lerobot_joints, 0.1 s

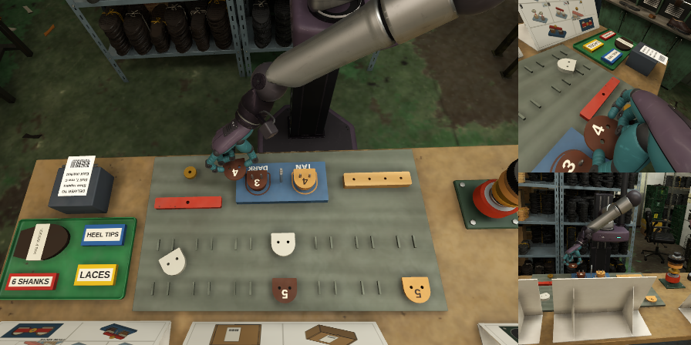R joints -20 63 -60 125 139 31 -57, 443 -259 955, 33 7 -94, 23 -97 1, 32, tips 16 15 109, 16 78 108, 7 44 66, -10 42 59, -22 41 53. Torso joints 788. Base. Camera 743 -155 1634, -39 -6 -92, 0 100 -7
{"j1.pos": -20.0, "j2.pos": 63.0, "j3.pos": -60.2, "j4.pos": 124.6, "j5.pos": 139.3, "j6.pos": 31.1, "j7.pos": -56.7, "grip.pos": 33, "thumb_x.pos": 15.9, "thumb_y.pos": 14.8, "thumb_z.pos": 108.6, "index_x.pos": 15.8, "index_y.pos": 78.4, "index_z.pos": 108.0, "middle_x.pos": 6.5, "middle_y.pos": 44.4, "middle_z.pos": 66.4, "ring_x.pos": -9.8, "ring_y.pos": 42.0, "ring_z.pos": 58.9, "little_x.pos": -21.8, "little_y.pos": 40.7, "little_z.pos": 53.5, "t1.pos": 788.2, "forward.pos": 0.0, "left.pos": 0.0, "turn_left.pos": 0.0}

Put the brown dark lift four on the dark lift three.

{"j1.pos": -29.3, "j2.pos": 57.5, "j3.pos": -61.0, "j4.pos": 131.7, "j5.pos": 141.0, "j6.pos": 23.2, "j7.pos": -52.4, "grip.pos": 17, "thumb_x.pos": 16.9, "thumb_y.pos": 27.8, "thumb_z.pos": 105.7, "index_x.pos": 17.8, "index_y.pos": 65.4, "index_z.pos": 104.0, "middle_x.pos": 6.5, "middle_y.pos": 44.4, "middle_z.pos": 64.8, "ring_x.pos": -10.7, "ring_y.pos": 42.2, "ring_z.pos": 57.6, "little_x.pos": -21.5, "little_y.pos": 40.7, "little_z.pos": 53.5, "t1.pos": 788.2, "forward.pos": 0.2, "left.pos": -0.2, "turn_left.pos": 0.0}
